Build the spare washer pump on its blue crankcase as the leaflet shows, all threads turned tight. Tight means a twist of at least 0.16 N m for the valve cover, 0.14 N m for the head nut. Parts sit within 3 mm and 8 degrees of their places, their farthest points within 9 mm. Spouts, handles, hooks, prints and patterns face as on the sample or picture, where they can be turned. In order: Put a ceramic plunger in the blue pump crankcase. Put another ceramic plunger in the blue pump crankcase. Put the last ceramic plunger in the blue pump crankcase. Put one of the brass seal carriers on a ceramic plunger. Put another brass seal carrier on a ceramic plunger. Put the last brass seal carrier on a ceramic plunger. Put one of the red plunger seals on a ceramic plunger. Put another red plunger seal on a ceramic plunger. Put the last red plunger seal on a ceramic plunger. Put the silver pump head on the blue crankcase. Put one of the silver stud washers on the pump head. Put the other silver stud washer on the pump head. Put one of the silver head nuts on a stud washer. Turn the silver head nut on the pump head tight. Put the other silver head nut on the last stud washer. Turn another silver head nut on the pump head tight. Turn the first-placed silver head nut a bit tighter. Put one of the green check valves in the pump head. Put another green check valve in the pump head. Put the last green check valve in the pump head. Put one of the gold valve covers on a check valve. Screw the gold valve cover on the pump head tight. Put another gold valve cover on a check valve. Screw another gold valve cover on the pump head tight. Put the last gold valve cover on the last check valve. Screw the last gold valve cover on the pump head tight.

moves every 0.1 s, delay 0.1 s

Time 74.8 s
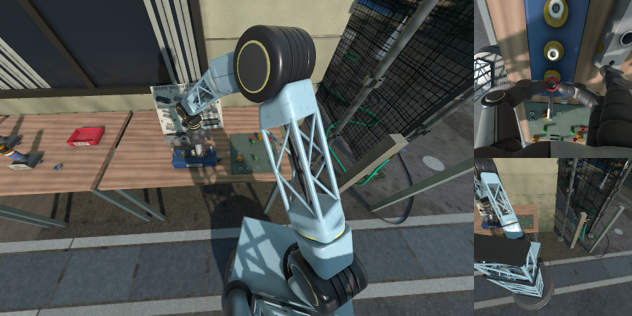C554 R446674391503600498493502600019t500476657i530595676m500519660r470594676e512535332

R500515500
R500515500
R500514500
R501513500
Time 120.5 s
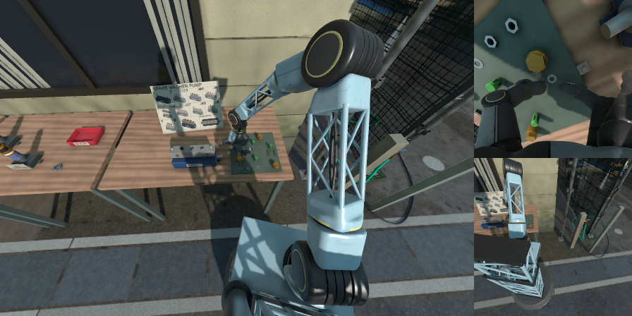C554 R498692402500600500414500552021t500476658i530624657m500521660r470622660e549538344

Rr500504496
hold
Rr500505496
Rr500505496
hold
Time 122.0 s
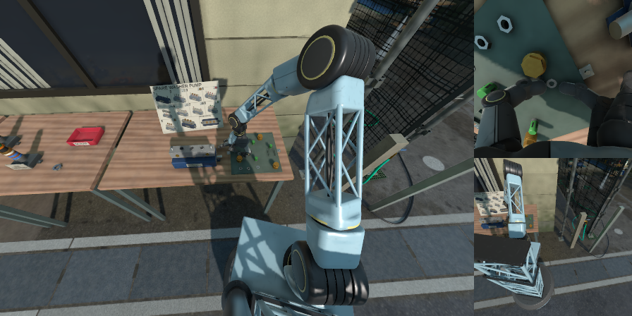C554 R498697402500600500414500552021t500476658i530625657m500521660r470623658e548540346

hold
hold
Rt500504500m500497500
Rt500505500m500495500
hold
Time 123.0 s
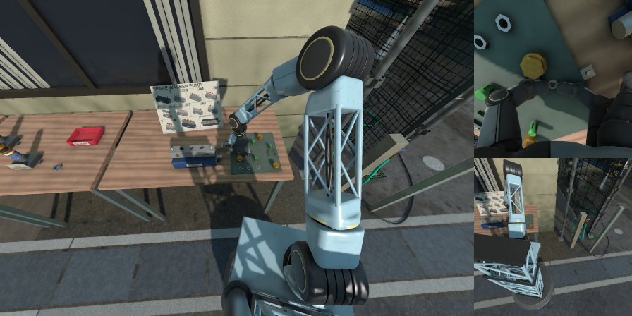C554 R498697402500600500414500552012t500481658i530625657m500516660r470623659e548541346

Rt500503499i500493506m500495498r500493506
Ri500491507r500495504
Rt500503499r500497502
Ri500498502r500497502
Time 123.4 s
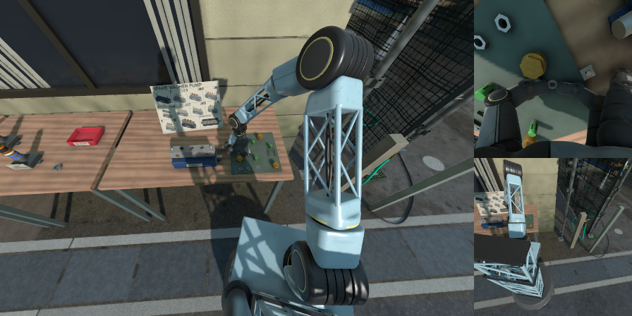C554 R498697403500600500414500552012t500480658i530612667m500516660r470614666e548541346

hold
Rr500496503
hold
R500500499i500498501
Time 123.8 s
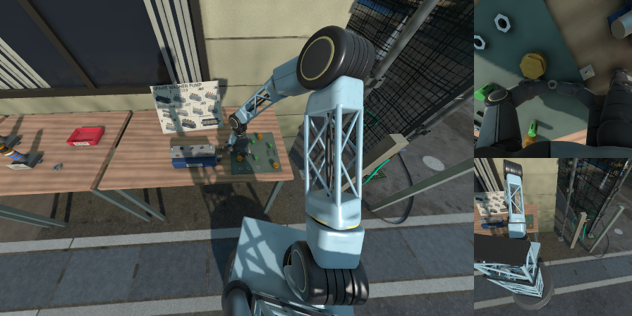C554 R498697403500600500414500552012t500480658i530613667m500516660r470613667e548540346

R500494499r500498501
R499485499i500497502
R494470499i500495503
R487457498500501500500
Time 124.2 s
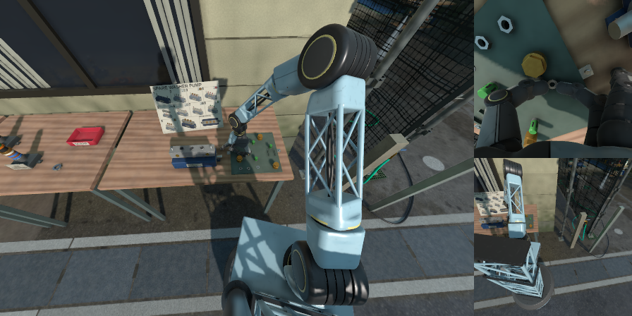C554 R497693402500600500414500552012t500480658i530610669m500516660r470606671e549537343

R477451496500505500500
R468452495500509500500i500496502
R458457495499514500500
R453463493499517500500
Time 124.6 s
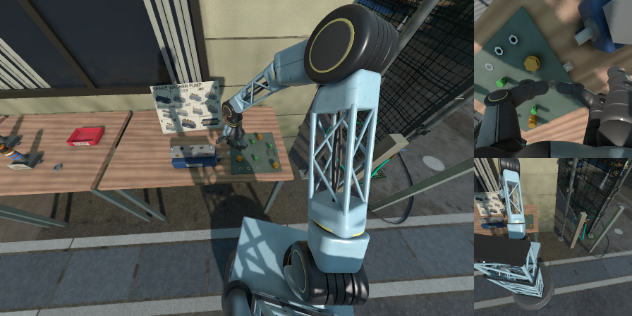C554 R487674401500600501419499559012t500480658i530605672m500516660r470605672e544529334

R449469492499519500500i500496502
R446473492500519499500
R444477492500519500500
R443480492500519500500e469503496
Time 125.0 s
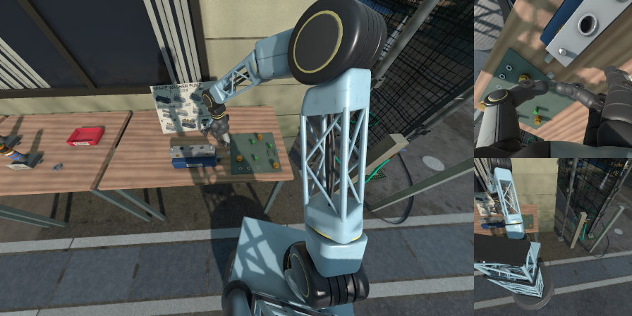C554 R463661397500600500440500580012t500480658i530601674m500516660r470605672e531527329

R443483491500519500500e469506497
R442487491500519500500
R441490491500519500500
R441491491500519500500
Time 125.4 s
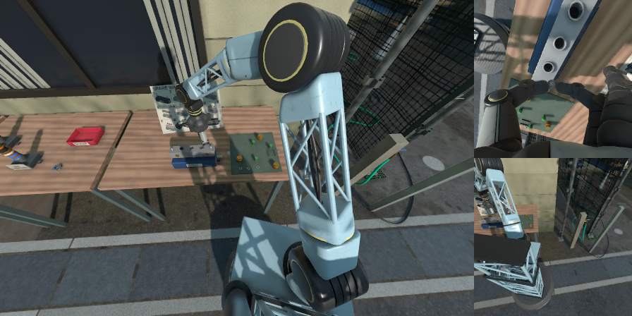C554 R440655393500600500464500593012t500480658i530600674m500516660r470605672e518530328

R441495491500519500500
R441498490501518500500
R444504491501515500500
R449507492501510501500
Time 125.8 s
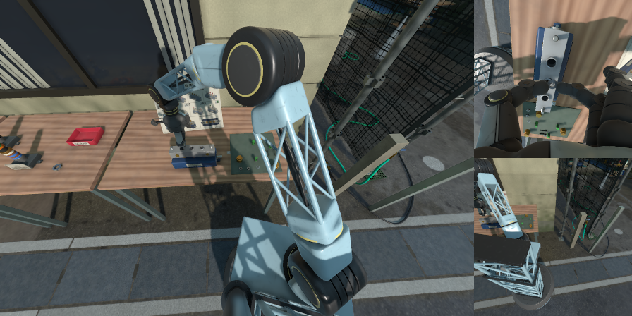C554 R416654389501600500489500599012t500480658i530600674m500516660r470605672e501537328

R465511495500505501500
R481512497
R494508499
hold
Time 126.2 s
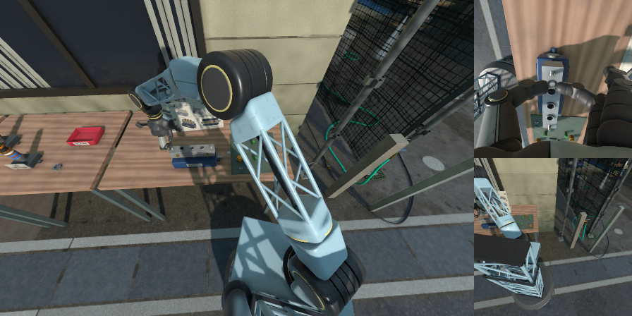C554 R406658388500600499493501600012t500480658i530600674m500516660r470605672e494543329

hold
hold
hold
hold
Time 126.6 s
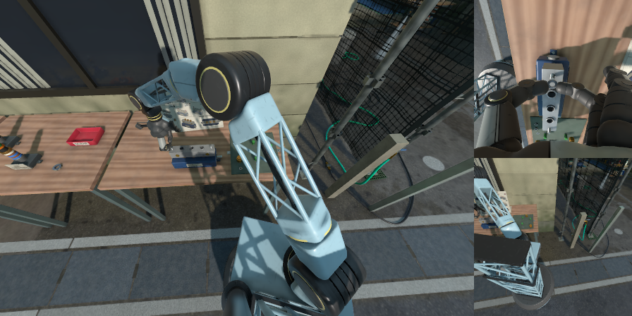C554 R406658388500600500493500600012t500480658i530600674m500516660r470605672e494543329

hold
R502500500500500504500
R503502500501500507500
R503506500501500506500
R501510499500500503500
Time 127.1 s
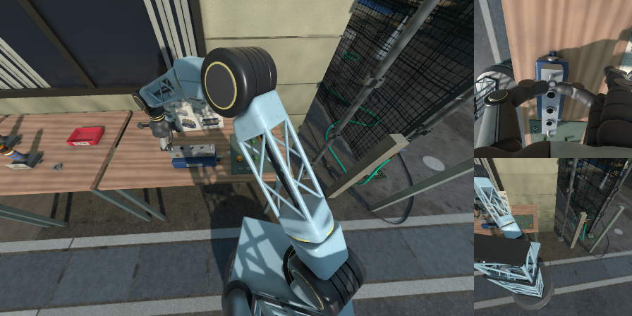C554 R406660388493600501493499600012t500480658i530600674m500516660r470605672e497541329

R499512499
R500509500
R501506500
R500505500
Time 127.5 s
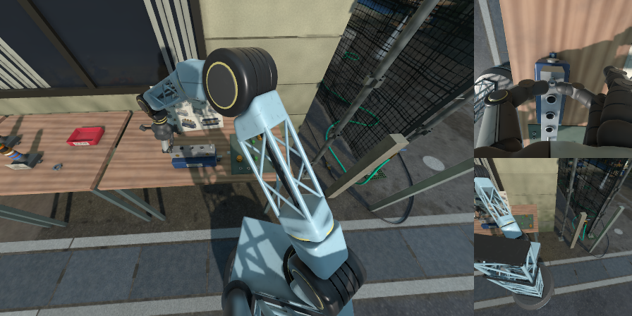C554 R406663388493600500493499600012t500480658i530600674m500516660r470605672e497542330

R500504500
R500504499
R500505499m500495498
R501507500t500503499
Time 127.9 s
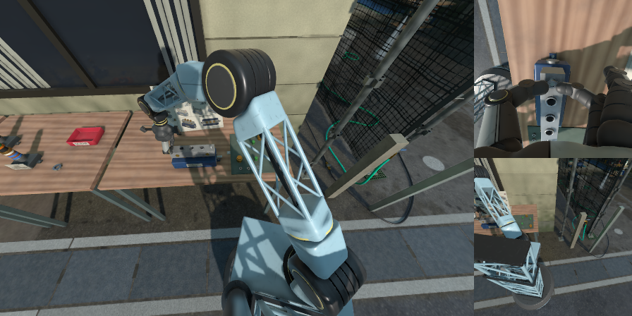C554 R406665388493600500493499600011t500481658i530600674m500515660r470605672e496543330

R501507500
R501506500
R500505500
R500503500
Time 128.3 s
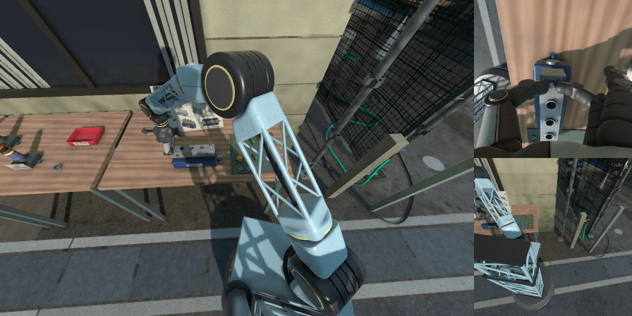C554 R406668388493600500493499600011t500480658i530600674m500515660r470605672e496544331

R500502500
hold
hold
Rm500497498r500505497
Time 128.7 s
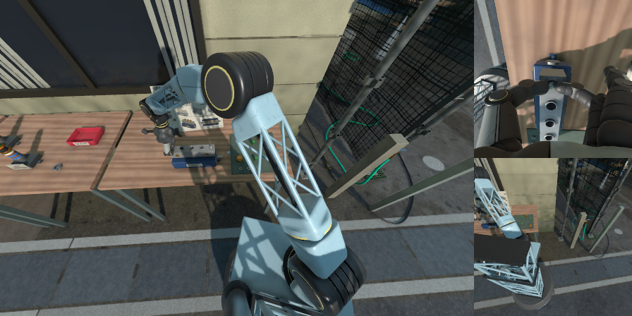C554 R406668388493600500493499600011t500481658i530600674m500515660r470605672e496544331

R501502500t500501500m500499500r500502499
Rt500499500m500501500r500499500
R501501500r500499501
R500500500t500498500m500501500
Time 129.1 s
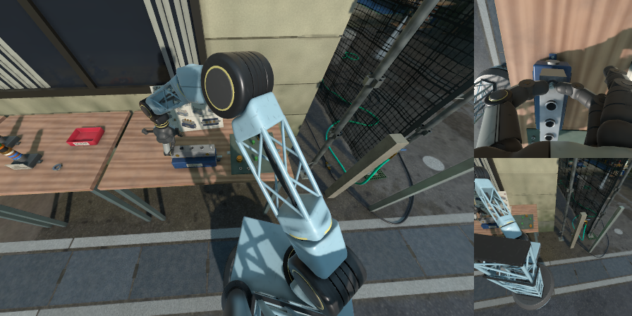C554 R406668388493600500493499600012t500480657i530600674m500515660r470605672e496544331

R501498500t500499500r500497502
R503493499t500497500i500502499m500503500r500501500
R508486499t500496500i500507496m500505500r500506496
R521479498500498500500t500497500i500515491r500510493e521483496
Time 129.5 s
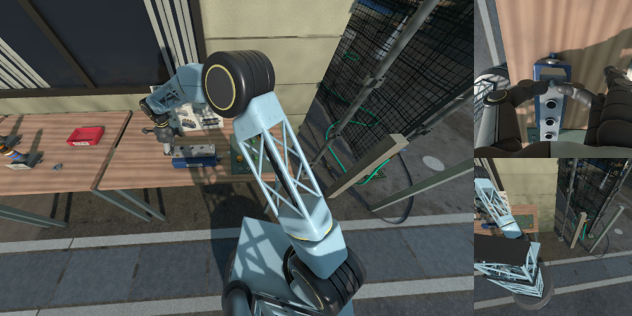C554 R408665387493600500493499600017t500478658i530602673m500518660r470606671e497542330

R536475497500494500500i500516489r500515489
R551478496500485500500i500515489r500512491
R557483495500476499500i500510492r500507494
R560490495499469499500i500507495r500505496
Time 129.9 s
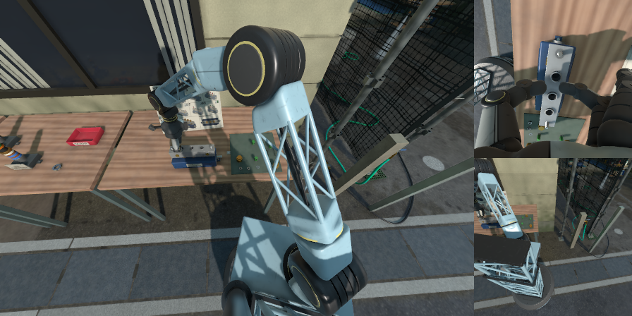C554 R425657386493600500474498597021t500476657i530621660m500521660r470618663e512532328

R560493495499465498500r500506495
R561496495500463498500i500501499
R561498494500463499500i500501499r500503497
R561501494500464499500
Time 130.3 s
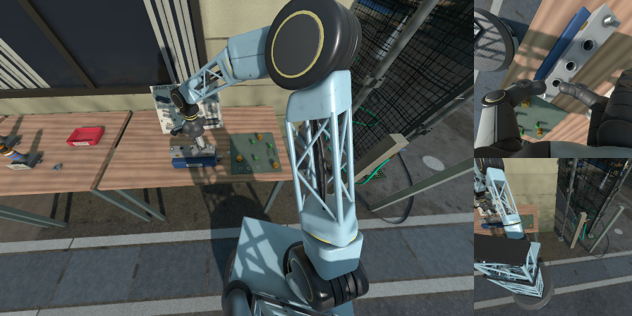C554 R450655384496600498431499572021t500476658i530622659m500521660r470623658e530524326

R561503495500464499500r500502498
R560505495500464499500t500501500r500504497
R561507494500464499500
R561510495501464499500r500502498e540494495
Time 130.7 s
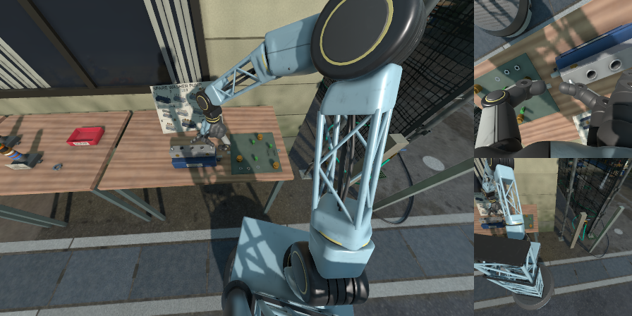C554 R477658381498600497403499523021t500477657i530623658m500521660r470625657e546520323

R559512494501464499500
R558515494501464499500
R557518495501464500500
R556522494501464500500
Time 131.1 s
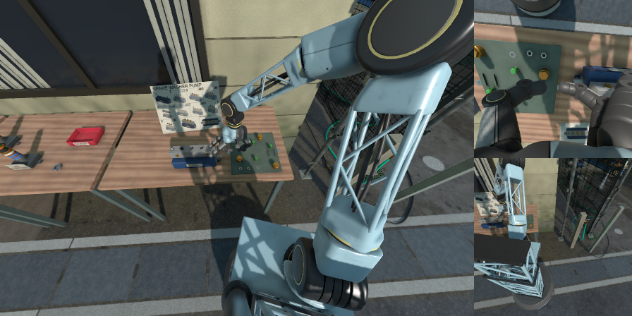C554 R498663380500600499402500478020t500477657i530623658m500521660r470625657e562519321

R554527495501464500500
R550533495501468500500
R546537496501473500500
R536543496500482500500
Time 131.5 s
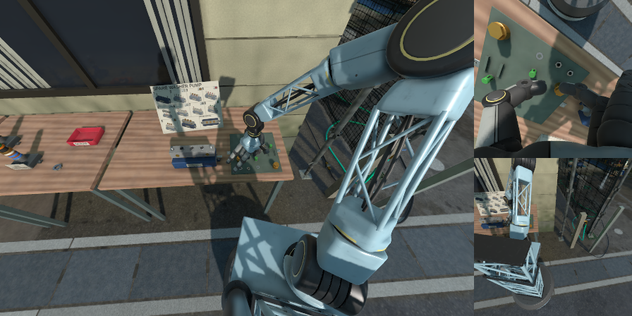C554 R519676378500600500422500437020t500477657i530623658m500521660r470625657e576523323

R525544497500490500500
R513536498
R506523499
R502510500
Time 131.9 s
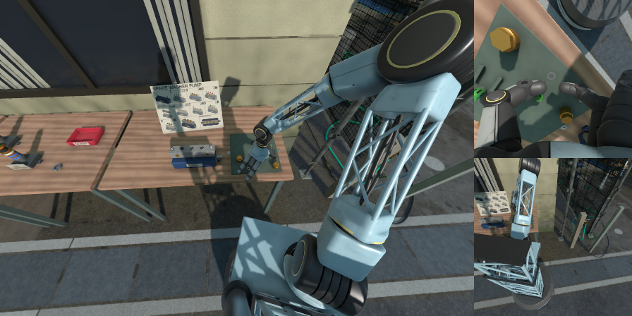C554 R526691377500600500428499431020t500477657i530623658m500521660r470625657e579530331

R500503500
hold
hold
hold
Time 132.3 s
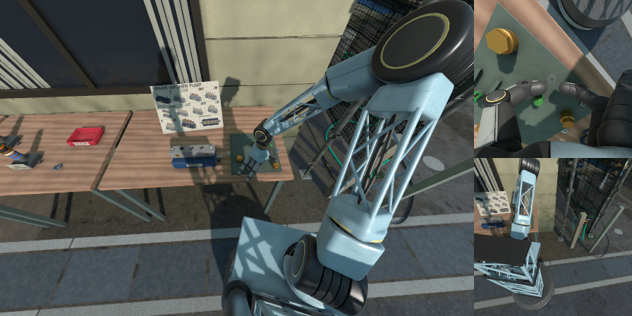C554 R526692377500600500428500431020t500477657i530623658m500521660r470625657e578530332

hold
R500500500
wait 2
R500506501e501505505
R501512501e500508509
R501515500e498509510
R501512499e497506508
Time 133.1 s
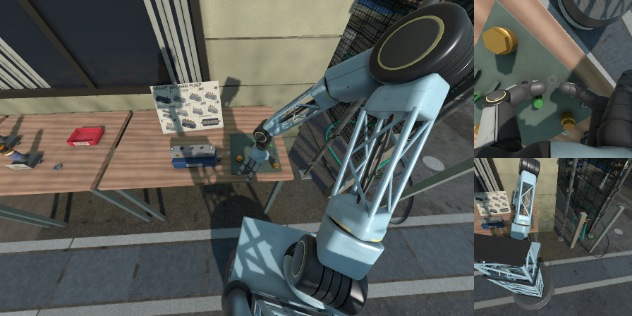C554 R526695377500600500428500431020t500477657i530623658m500521660r470625657e578532334

R500508499e497504505
R500504500e498502503
R500502500e499501502
Rt500501501m500499501e500501501
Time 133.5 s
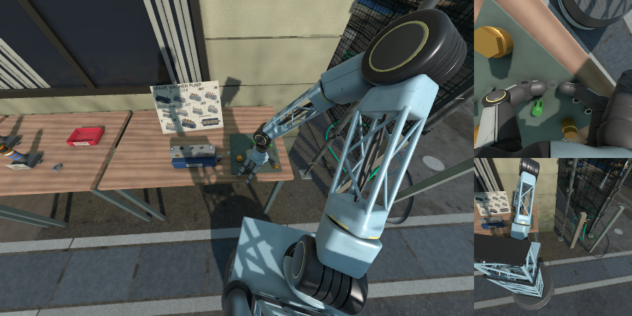C554 R526697377500600500428500431020t500477657i530623658m500520660r470625657e577533336

Rt500504501m500496501
R500501500
Rt500504500m500495500
Rt500504500m500495500
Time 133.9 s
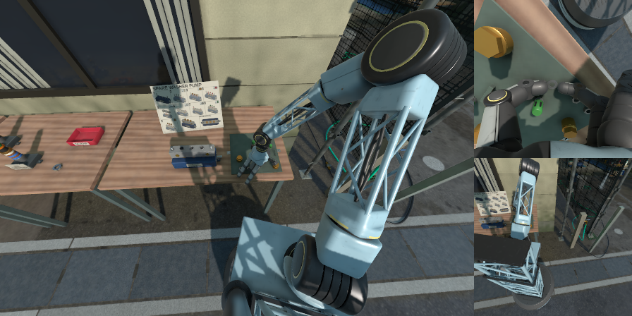C554 R526697377500600500428500431014t500480658i530623658m500517660r470625657e577533336

Rm500495500
Rt500499500i500501499m500498499r500499501
Rt500501498i500498501m500496497r500495505
Ri500494505m500495497r500493506
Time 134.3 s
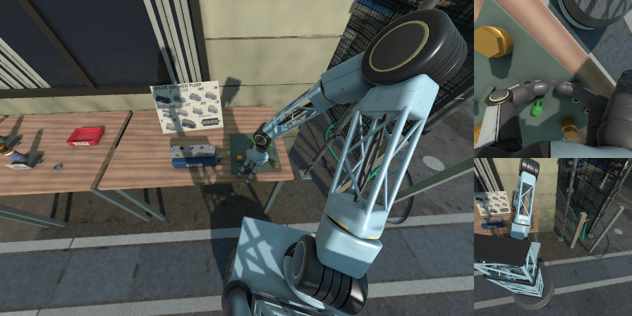C554 R526697377500600500428500431011t500481658i530623659m500515660r470625657e577533336

Rt500503499i500493506r500493506
Ri500495504r500492506
Ri500497502r500492506
Ri500497502r500492506
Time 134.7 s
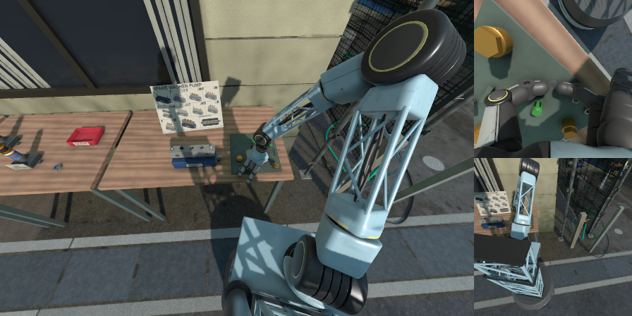C554 R526697377500600500428500431011t500481657i530614666m500515660r470615665e577533336

Rr500492505
Ri500497502r500495503
hold
R500498500i500496502r500494504
